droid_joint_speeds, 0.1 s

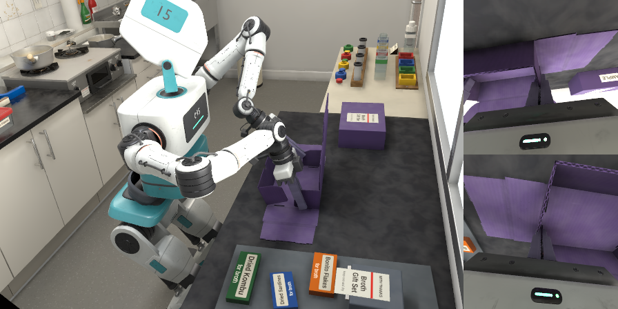R joints 102 37 -98 107 -99 80 -111, 513 -133 18, 33 1 -95, -3 100 0, 3. L joints 133 18 -130 135 56 -68 128, 472 104 53, 75 3 -66, -5 100 0, 2. Torso joints 199. Base. Camera 674 -1188 832, -29 81 -51, 95 29 -8

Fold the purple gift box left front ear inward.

[0.00, 0.00, 0.00, -0.01, 0.00, 0.00, -0.01, 0.97, -0.07, 0.08, -0.04, -0.12, 0.02, 0.15, -0.13, 1.00, 0.000, 0.000, 0.000, 0.00]
